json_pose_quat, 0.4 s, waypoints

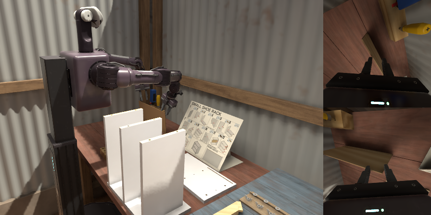R 588 73 168, -8 41 -91, 19 -89 -42, 41. L 578 338 197, 11 -13 -98, 87 -47 16, 28. Base. Camera -318 -1222 711, 53 79 -31, 83 -56 1
{"right": {"position": [0.588, 0.073, 0.168], "rotation": [0.212, -0.972, -0.100, 0.020], "gripper": 0.041}, "left": {"position": [0.578, 0.338, 0.197], "rotation": [0.086, 0.856, 0.510, 0.014], "gripper": 0.028}, "base": [0.000, 0.000, 0.000]}

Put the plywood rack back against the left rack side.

{"right": {"position": [0.588, 0.073, 0.163], "rotation": [0.208, -0.973, -0.099, 0.020], "gripper": 0.040}, "left": {"position": [0.576, 0.300, 0.195], "rotation": [0.015, 0.731, 0.682, 0.004]}}
